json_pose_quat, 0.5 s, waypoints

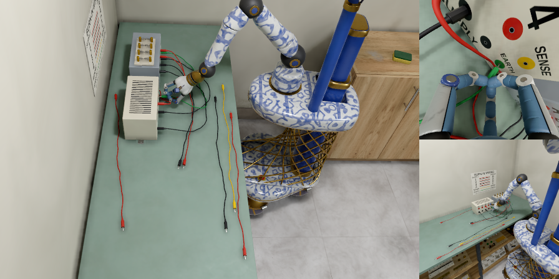R 615 121 40, 69 1 -72, 38 -85 36, 0, tips 0 -10 133, 5 2 130, -6 8 133. Base. Camera 438 1528 1397, -2 -65 -76, -100 -6 7
{"arm": {"position": [0.615, 0.121, 0.040], "rotation": [0.097, 0.892, 0.253, 0.362], "gripper": 0.000, "thumb": [0.000, -0.010, 0.133], "index": [0.005, 0.002, 0.130], "middle": [-0.006, 0.008, 0.133]}, "base": [0.000, 0.000, 0.000]}

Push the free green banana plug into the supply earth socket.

{"arm": {"position": [0.624, 0.123, 0.043], "rotation": [0.104, 0.829, 0.269, 0.478], "gripper": 0.005, "thumb": [0.000, 0.006, 0.121], "index": [-0.010, -0.006, 0.117], "middle": [0.012, -0.007, 0.114]}}
